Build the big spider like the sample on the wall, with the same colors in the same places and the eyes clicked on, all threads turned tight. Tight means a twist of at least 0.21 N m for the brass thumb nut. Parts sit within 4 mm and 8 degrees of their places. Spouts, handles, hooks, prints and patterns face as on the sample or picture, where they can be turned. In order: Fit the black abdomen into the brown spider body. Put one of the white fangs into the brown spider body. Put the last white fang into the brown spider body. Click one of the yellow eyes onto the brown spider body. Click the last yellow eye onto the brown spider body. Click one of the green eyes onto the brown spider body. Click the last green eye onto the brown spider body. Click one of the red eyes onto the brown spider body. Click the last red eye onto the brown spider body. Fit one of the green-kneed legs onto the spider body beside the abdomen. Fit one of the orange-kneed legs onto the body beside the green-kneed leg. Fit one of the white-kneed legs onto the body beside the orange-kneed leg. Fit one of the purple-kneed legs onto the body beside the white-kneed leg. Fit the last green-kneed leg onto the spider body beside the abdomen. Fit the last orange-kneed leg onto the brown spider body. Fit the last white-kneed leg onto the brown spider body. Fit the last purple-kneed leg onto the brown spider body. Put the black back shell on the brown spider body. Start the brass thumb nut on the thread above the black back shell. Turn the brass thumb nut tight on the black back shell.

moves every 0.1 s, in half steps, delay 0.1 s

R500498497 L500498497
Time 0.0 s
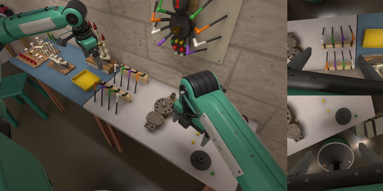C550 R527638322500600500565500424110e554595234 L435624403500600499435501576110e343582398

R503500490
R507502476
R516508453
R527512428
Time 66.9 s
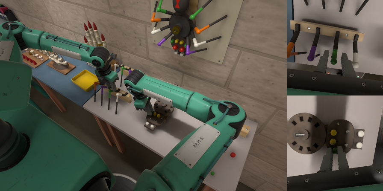C550 R494685375524597491467500406013e552622321 L443674408502600502582500443030e354594420

hold
hold
R501500498
R501502498503500500510
R502502497503500500506
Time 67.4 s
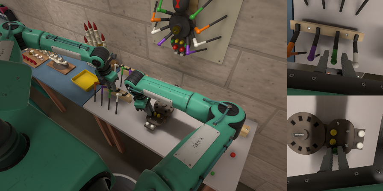C550 R494686375524597491467500406014e552622321 L443674408502600502582500443030e354594420

R501498496500500500500
R500488497
R498480499502500504500
R500478497510500527500
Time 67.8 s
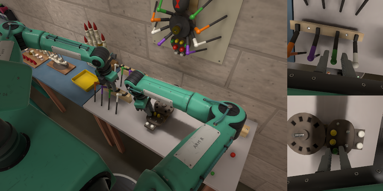C550 R494685375524597492467500406019e552622321 L444674408502600502582500443030e354594420

R500480497517500549481
R502486497515500538500
R502494497507500515500
hold
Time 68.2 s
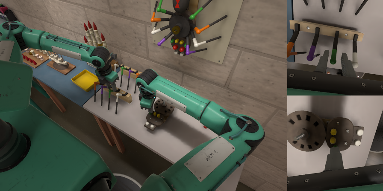C550 R494681375500600501467501406000e560625311 L444674407502600502582500443030e354594420

R497500500
R498508499
R501516496
R501518496
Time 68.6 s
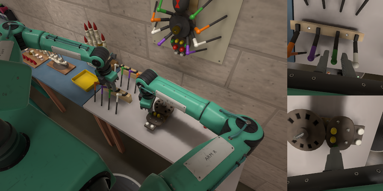C550 R494683375500600501467501406000e561625310 L443674408502600502582500443030e354594420

R501518496
R501524498
R502528497
hold
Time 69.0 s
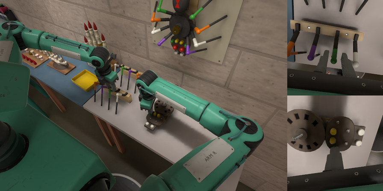C550 R494683375500600501467501406000e560626310 L443674408502600502582500443030e354594420

hold
R500512497
R501496496
R508480489499502502500
R520466475500506500500
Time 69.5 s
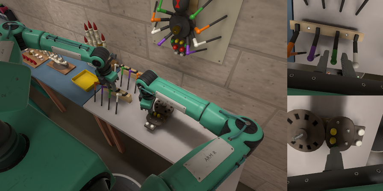C550 R494683375500600501467501406000e561626310 L444674408502600502582500443030e354594420

R542472449500508500500
R563488425500508500530
R579504409500508500500
R584512405500508500500
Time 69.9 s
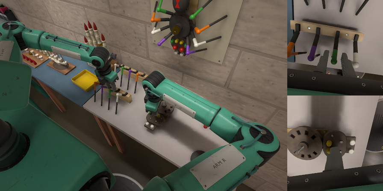C550 R502679366500600500462500407006e568623299 L443674408502600502582500443030e354594420

R586516404500508500500
R586518404500510500500
R586520404500510500500
R586522404500508500500e516484364
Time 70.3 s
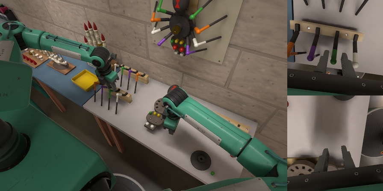C550 R520682346500600501456501410030e577623272 L444674408502600502582500443030e354594420

R586522404498508499500e507478365
R584522405498510499500e498478368
R584522405500510500500
R582520409500508500500
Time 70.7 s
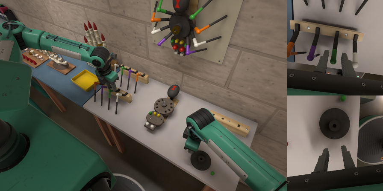C550 R539687325500600501450501413030e579619242 L444674408502600502582500443030e354594420

R571522421498508499500
R555526436498508499500
R535526461500506500500
R517522480500504500500
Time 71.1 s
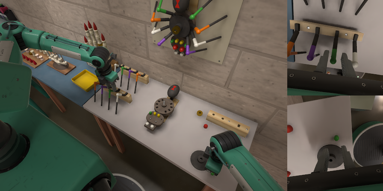C550 R554692309500600501445501416030e575615220 L444674408502600502582500443030e354594420

R505512493
hold
hold
hold
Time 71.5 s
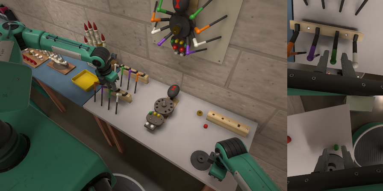C550 R556695306500600501444500417030e574615218 L444674408502600502582500443030e354594420

hold
hold
R496498502
hold
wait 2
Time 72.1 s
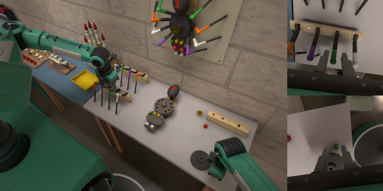C550 R556695306500600501444500417030e574615218 L444674408502600502582500443030e354594420

R497504498
R497512498
R498520496
R498524496498500499500
R497520498
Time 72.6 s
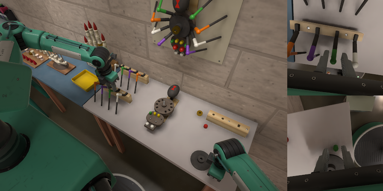C550 R556698306500600501444500417030e574616218 L444674408502600502582500443030e354594420

R497512498
R498504499
R498500499500500500470
hold
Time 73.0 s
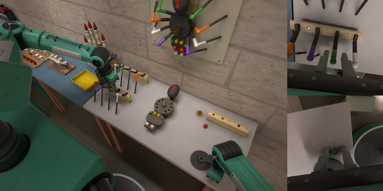C550 R556701306500600500444500417030e574617219 L444674408502600502582500443030e354594420

hold
hold
R500496500
R498484499
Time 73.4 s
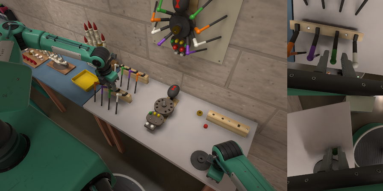C550 R556701306500600500444500417013e574617219 L444674408502600502582500443030e354594420

R496470502
R484456516
R470452532
R450456560e522506569
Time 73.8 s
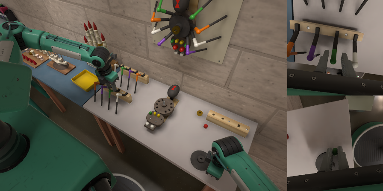C550 R554694308500600500444500417013e574616220 L444674408502600502582500443030e354594420

R431464583
R422468596
R419472597
R417472596
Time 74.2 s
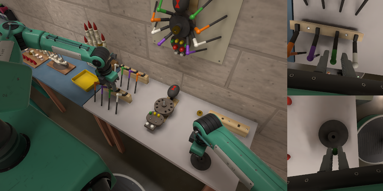C550 R540687326500600499444500417013e579619239 L444674408502600502582500443030e354594420

R417472596e495510641
R418472599
R420474598
R422476592
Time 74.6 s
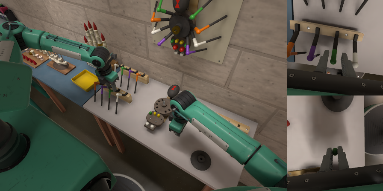C550 R522682347500600499444499417013e578622269 L444674408502600502582500443030e354594420

R429478587
R442494567
R459510547
R478522524
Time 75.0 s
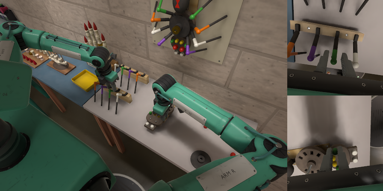C550 R509679364500600499444500417013e571623293 L444674408502600502582500443030e354594420

R491524509
R498514499
hold
R501498498
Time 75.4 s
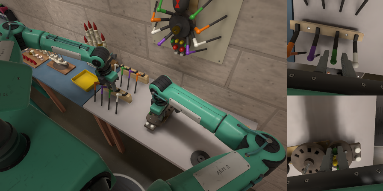C550 R507683366500600500444500417013e568626297 L444674408502600502582500443030e354594420

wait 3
R501498496
hold
R502498497
hold
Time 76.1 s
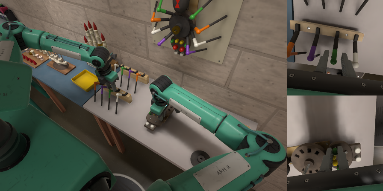C550 R507683366500600500444500417013e569626297 L444674408502600502582500443030e354594420

hold
hold
R497504498
R497508498
R497512498
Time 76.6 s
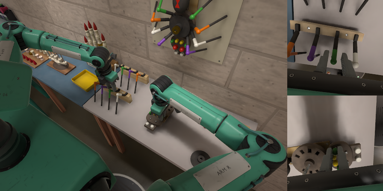C550 R507684366500600500444500417013e569626297 L444674408502600502582500443030e354594420

R498512499
hold
R500504497
hold
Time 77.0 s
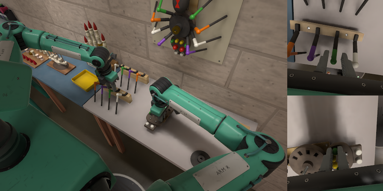C550 R507686366500600500444500417013e568627297 L444674408502600502582500443030e354594420

hold
R498500499
R498502499500500500510
R498502499500500500506
hold
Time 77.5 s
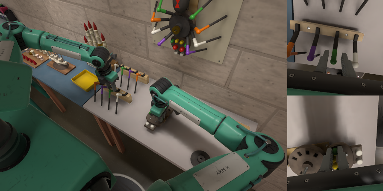C550 R507686366500600500444500417013e568627297 L444674408502600502582500443030e354594420

hold
hold
R500490497
R500482497
R501478498
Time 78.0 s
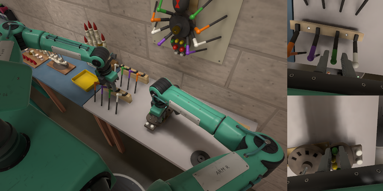C550 R506686366500600500444500417019e568627297 L444674408502600502582500443030e354594420

R501478498
hold
R500494497
hold
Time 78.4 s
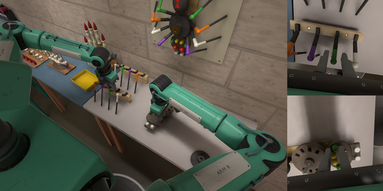C550 R507682366500600500444500417019e569626297 L444674408502600502582500443030e354594420

R500498497500500500481
hold
hold
hold
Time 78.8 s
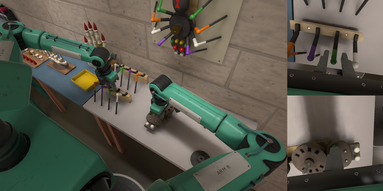C550 R507682366500600499444500417000e569626297 L444674408502600502582500443030e354594420

R500502500
R500508500
R500512497
R500516497
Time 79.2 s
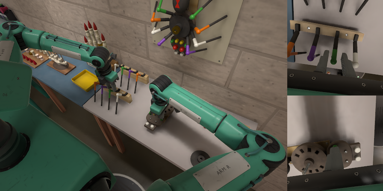C550 R507683366500600500444500417000e568626297 L444674408502600502582500443030e354594420

R500522497
R500526497
R500528497
hold
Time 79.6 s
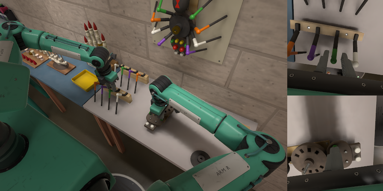C550 R506683366500600500444501417000e568626297 L443674407502600502582500443030e354594420

hold
R501514496
R502500497
R507484497
R516470494502502501500
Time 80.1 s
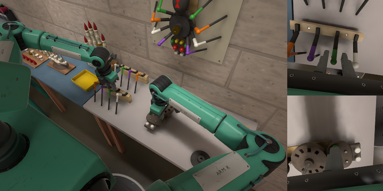C550 R507683366500600499444500417000e568626297 L444674408502600502582500443030e354594420

R540476492503504500500
R567496491501504498536
R595514491500504500500
R610522490500504500500
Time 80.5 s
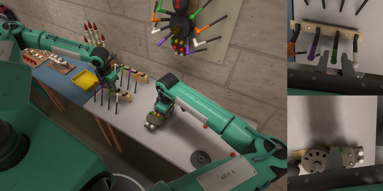C550 R515680365501600500442500419006e571624291 L443674408502600502582500443030e354594420

R614524488500504500500e521494439
R613524490500504500500e518494444
R613524490500506500500e512496455
R607526490
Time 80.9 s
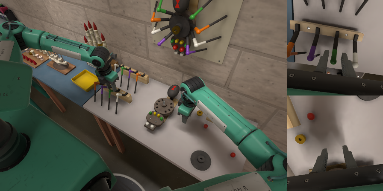C550 R539685364500600500440500420036e576623278 L444674408502600502582500443030e354594420

R590528491501504498500
R569528493501504498500
R538526495
R516522499
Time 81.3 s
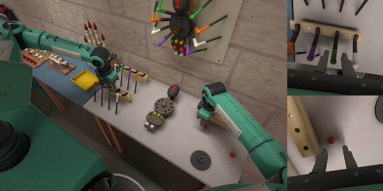C550 R559691362500600500437500422036e577623271 L444674408502600502582500443030e354594420

R503512500
hold
hold
hold
hold
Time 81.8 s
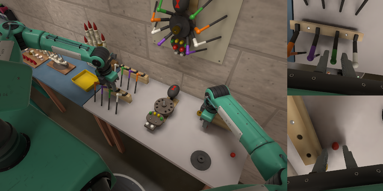C550 R561694362500600500437500422036e577625271 L444674408502600502582500443030e354594420

hold
R497498500
hold
R498498499
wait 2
R500504497500502500500
R500514497
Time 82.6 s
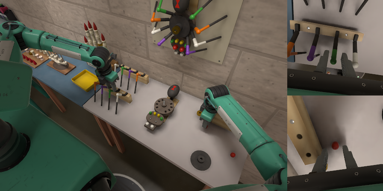C550 R561694362500600500437500422036e577625271 L444674408502600502582500443030e354594420

R500524497
R500528497
R500522497
R500514497
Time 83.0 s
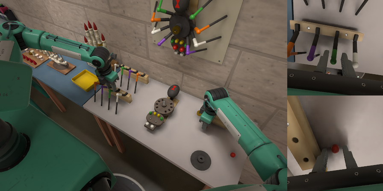C550 R561699362500600500436500423036e577627271 L444674408502600502582500443030e354594420

hold
R498500499500500500464
hold
hold
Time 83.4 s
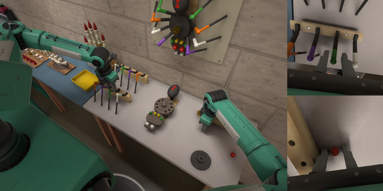C550 R561701362500600500436500423030e577627271 L444674408502600502582500443030e354594420

hold
R498496499
R498484499
R496470499
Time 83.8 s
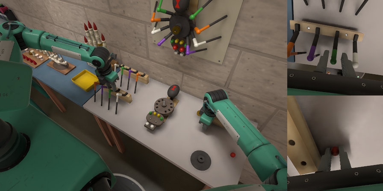C550 R561701362500600500436500423019e577627271 L444674408502600502582500443030e354594420

R474456501500502500500
R448450505
R415450509500504500500
R390454510
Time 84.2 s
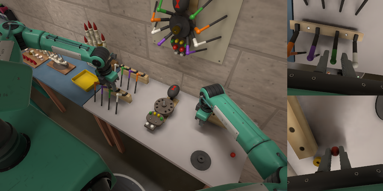C550 R554692362500600500435500424019e577625272 L444674408502600502582500443030e354594420

R377454511500504500500
R376454512500504500500
R376456512500504500500e479492571
R376460512499504502500e473494576
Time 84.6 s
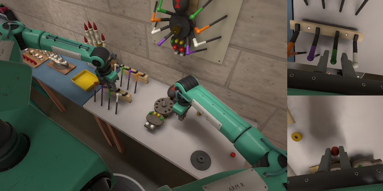C550 R528682365501600500433500426019e575624282 L444674408502600502582500443030e354594420

R373470510499504502500e466496582
R377484508500504500500e459508581
R396504505e461516568
R420520502502502501500
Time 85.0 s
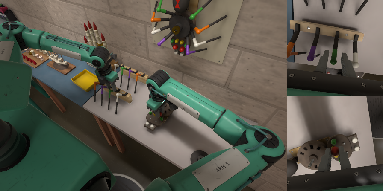C550 R502677368501600500431500428019e568623299 L444674408502600502582500443030e354594420

R454528499500502503500
R481526499
R497514498500502500500
R500504497
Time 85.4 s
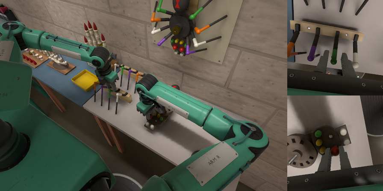C550 R493683368500600500430500429019e563627306 L444674408502600502582500443030e354594420

hold
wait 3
R502498497
hold
hold
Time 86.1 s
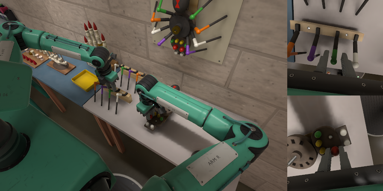C550 R493683368500600500430500429019e563628306 L444674408502600502582500443030e354594420

hold
R500504497
R501510496
R501514496
R500512497
